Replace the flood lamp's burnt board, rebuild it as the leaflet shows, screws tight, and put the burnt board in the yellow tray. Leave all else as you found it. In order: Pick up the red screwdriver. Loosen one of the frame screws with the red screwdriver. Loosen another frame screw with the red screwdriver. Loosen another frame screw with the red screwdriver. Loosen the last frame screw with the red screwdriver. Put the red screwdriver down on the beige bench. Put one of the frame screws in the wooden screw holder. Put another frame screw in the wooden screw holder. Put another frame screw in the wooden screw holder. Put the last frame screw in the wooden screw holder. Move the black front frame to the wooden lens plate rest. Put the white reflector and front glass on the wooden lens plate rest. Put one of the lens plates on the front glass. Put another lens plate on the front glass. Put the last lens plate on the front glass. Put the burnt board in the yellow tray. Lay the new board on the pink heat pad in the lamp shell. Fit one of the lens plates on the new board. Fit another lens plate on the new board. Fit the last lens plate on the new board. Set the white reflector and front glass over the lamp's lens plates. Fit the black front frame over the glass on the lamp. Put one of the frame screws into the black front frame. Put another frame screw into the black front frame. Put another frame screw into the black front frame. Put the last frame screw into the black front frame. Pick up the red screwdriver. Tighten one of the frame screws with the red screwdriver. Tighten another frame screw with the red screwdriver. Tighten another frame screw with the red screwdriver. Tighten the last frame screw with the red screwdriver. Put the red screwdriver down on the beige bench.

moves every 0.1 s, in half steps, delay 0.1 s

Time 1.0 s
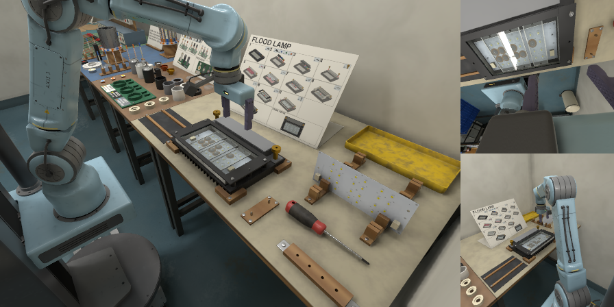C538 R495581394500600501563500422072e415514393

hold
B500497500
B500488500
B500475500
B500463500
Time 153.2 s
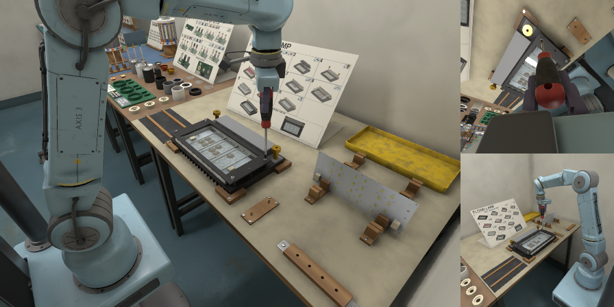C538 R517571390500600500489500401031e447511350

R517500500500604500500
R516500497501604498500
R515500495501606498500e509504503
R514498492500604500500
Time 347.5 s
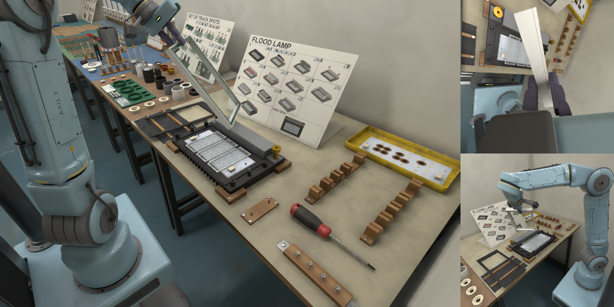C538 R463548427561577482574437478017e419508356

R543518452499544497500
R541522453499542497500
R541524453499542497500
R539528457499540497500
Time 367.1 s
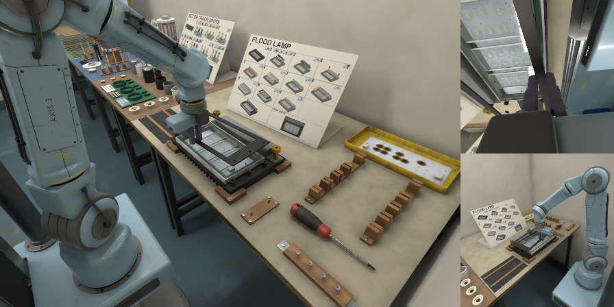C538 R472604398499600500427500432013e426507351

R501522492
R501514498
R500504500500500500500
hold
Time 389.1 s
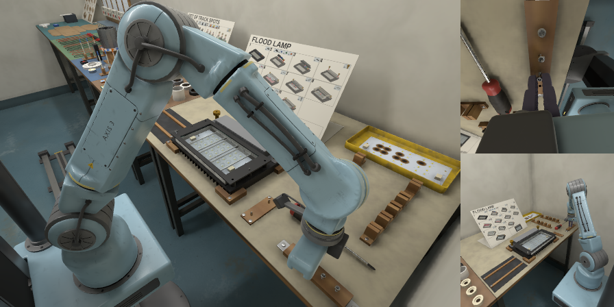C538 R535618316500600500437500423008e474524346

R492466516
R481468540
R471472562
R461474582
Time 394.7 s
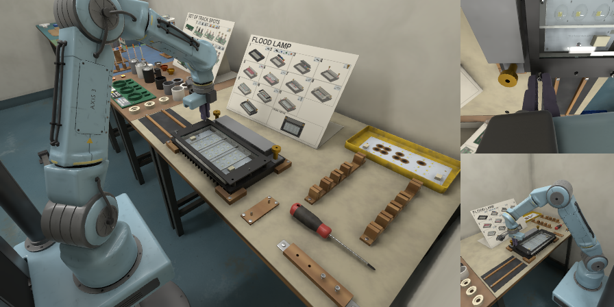C538 R474609443500600500437499423008e431520387

R501502498501500498510
R500500500500500500507
R500500500500500500500
hold
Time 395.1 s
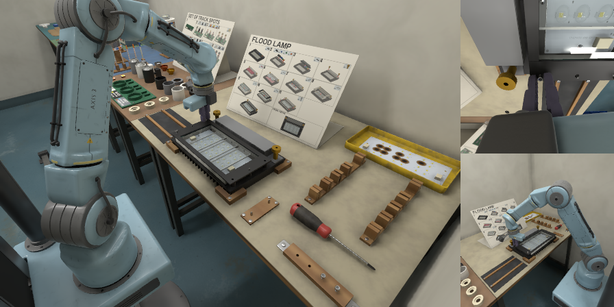C538 R474610443500600500437500423015e431520387

hold
hold
R502492501
R506486496
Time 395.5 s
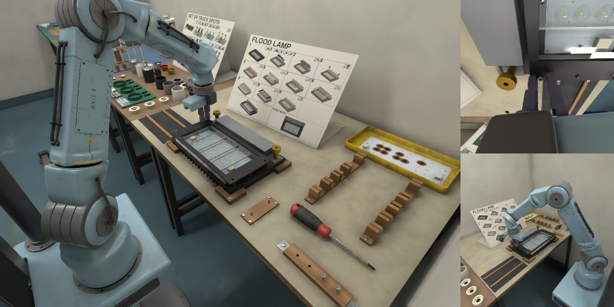C538 R474610443500600500437500423015e431520387

R513482475
R524484453
R537486428
R548490405
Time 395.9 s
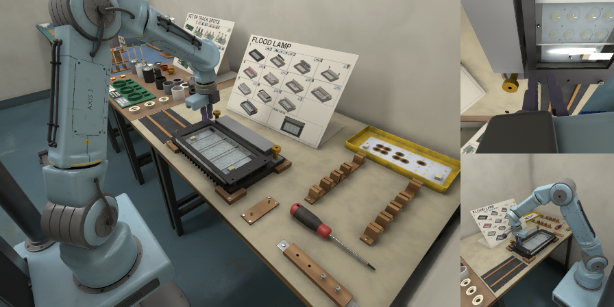C538 R478607436500600500437500422015e432518383

R552492393
R552496393
R552498393
R552498393
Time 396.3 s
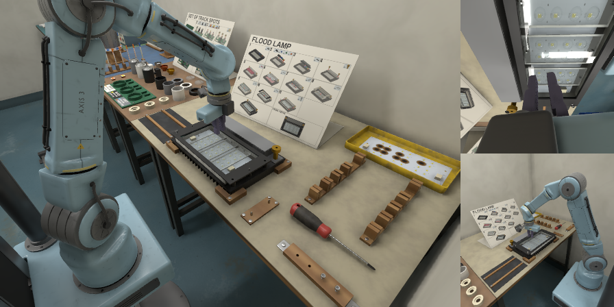C538 R490605413500600500437500422015e435513371

R552500393
R553502392
R553502392
R553502392
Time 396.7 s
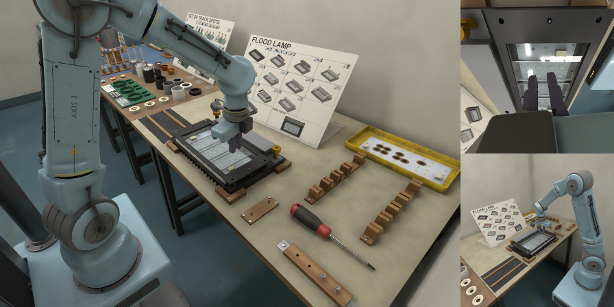C538 R501606390500600500437500422015e438511363

R552504393
R553506392
R553506392
R550506393499500502500
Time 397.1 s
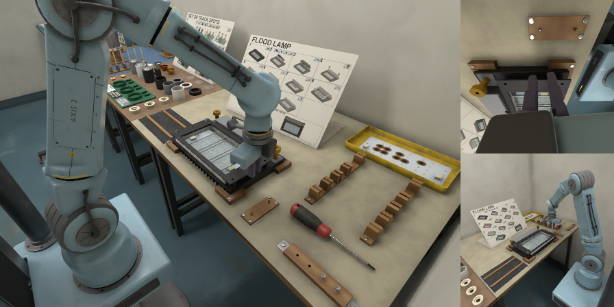C538 R513607366500600500437501422015e444512357

R552506393
R552508393
R550510393
R551510395
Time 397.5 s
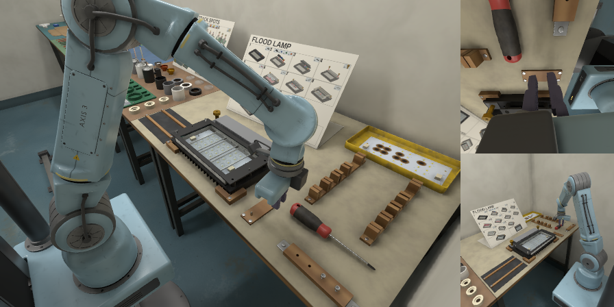C538 R525608343499600500437500422015e455515353

R553512392
R549516396
R542518409
R535518428
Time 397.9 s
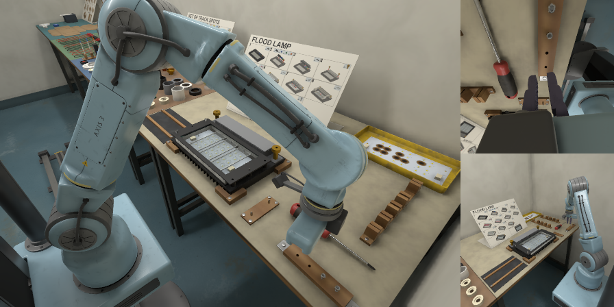C538 R536611319500600500437500422015e468520347

R522518457
R512518479e522516499
R505512493e511508506
hold
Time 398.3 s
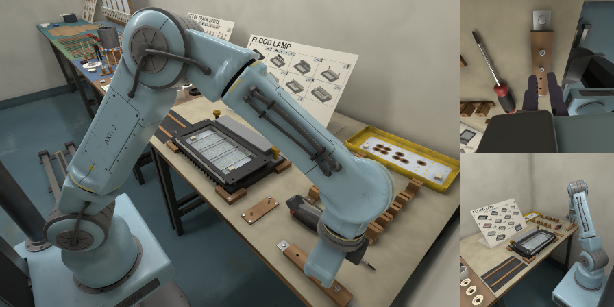C538 R540615311500600500437500422015e476525343

hold
hold
R498512499
R497522497
R497524497
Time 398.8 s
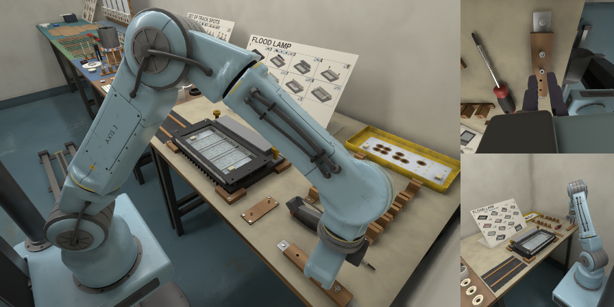C538 R540616311500600500437500423015e477526343

R497518497
hold
hold
R500500500
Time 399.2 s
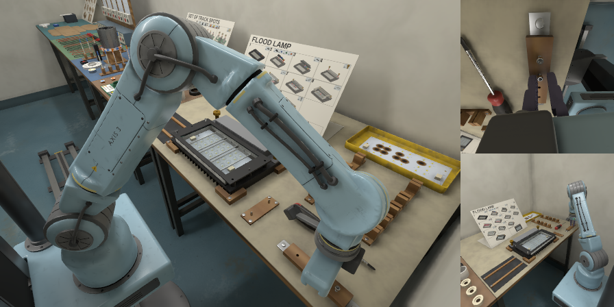C538 R540620310500600500437500423015e479527343

R500500500500500500485
hold
hold
hold
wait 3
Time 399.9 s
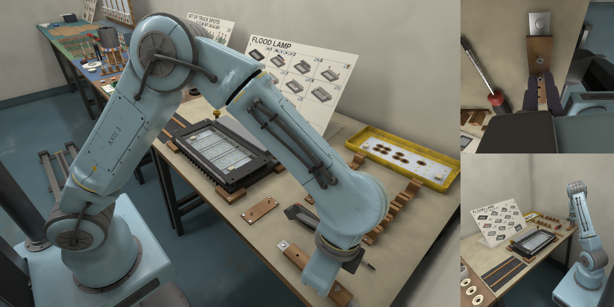C538 R540620310500600500437500423009e479527343

hold
hold
hold
R500488500
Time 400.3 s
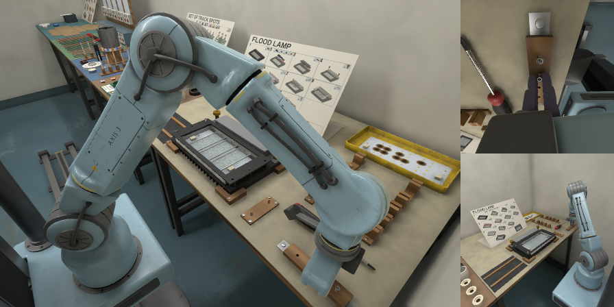C538 R540620310500600500437500423008e479527343

R499474502
R500466506
R498464516
R489466541
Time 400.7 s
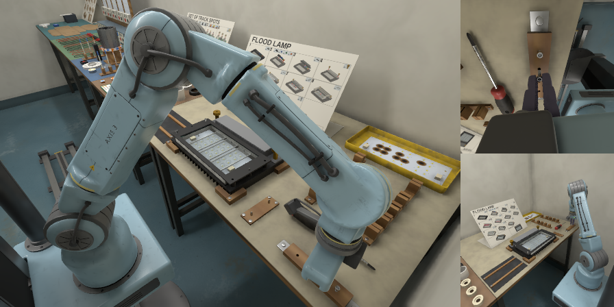C538 R540615311500600500437500423008e476525343

R482468566
R477468592
R474470606
R473474609
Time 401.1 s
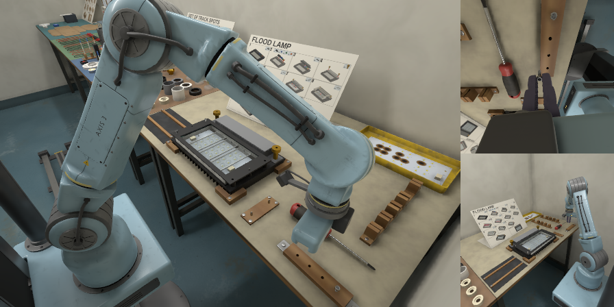C538 R536608324500600500437500423008e468520349

R473478614500500500500
R472480616
R472482611
R472486611
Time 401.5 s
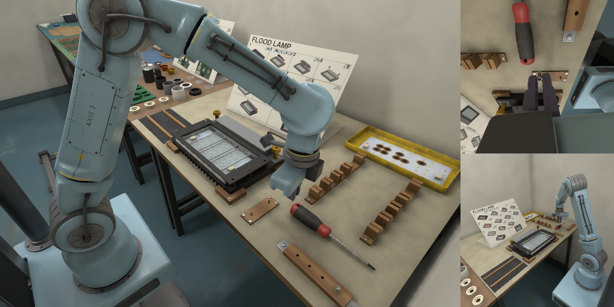C538 R530603349500600500437500423008e457516356

R472490611
R471494613
R474498606
R480506584
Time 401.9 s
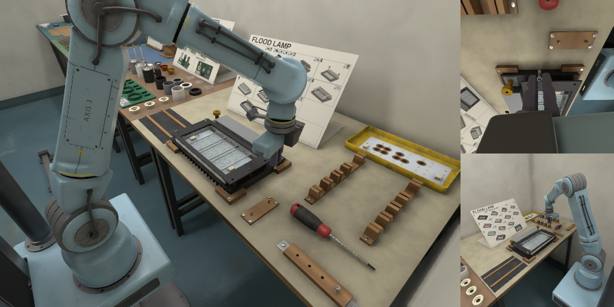C538 R523600374500600500437500423008e451515363

R487514553
R494520528
R498522510
R500514500
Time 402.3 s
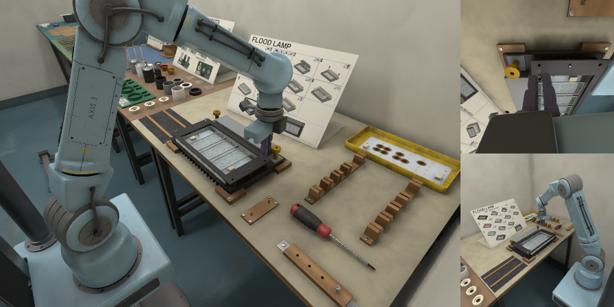C538 R520603387500600500437500423008e450516368

R500506500
hold
hold
R499508497
R499514497
